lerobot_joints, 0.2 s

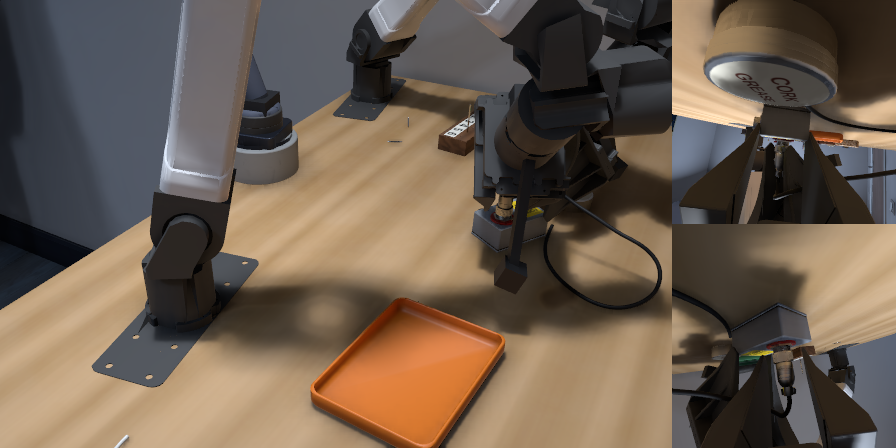R joints 23 13 113 47 41 -80, 327 -79 48, -22 73 -65, -96 -28 1, 35. L joints 34 44 72 70 37 -100, 357 -34 32, -50 -62 -60, 76 -65 3, 44. Camera 374 -735 409, -29 80 -52, 94 34 0
{"right_j1.pos": 22.7, "right_j2.pos": 13.1, "right_j3.pos": 113.3, "right_j4.pos": 46.7, "right_j5.pos": 40.6, "right_j6.pos": -80.3, "right_grip.pos": 46, "left_j1.pos": 34.2, "left_j2.pos": 43.6, "left_j3.pos": 72.2, "left_j4.pos": 70.4, "left_j5.pos": 37.4, "left_j6.pos": -100.2, "left_grip.pos": 59}

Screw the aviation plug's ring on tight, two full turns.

{"right_j1.pos": 22.6, "right_j2.pos": 21.0, "right_j3.pos": 102.4, "right_j4.pos": 63.5, "right_j5.pos": 40.7, "right_j6.pos": -98.5, "right_grip.pos": 46, "left_j1.pos": 34.2, "left_j2.pos": 43.6, "left_j3.pos": 72.2, "left_j4.pos": 70.4, "left_j5.pos": 37.4, "left_j6.pos": -100.2, "left_grip.pos": 46}
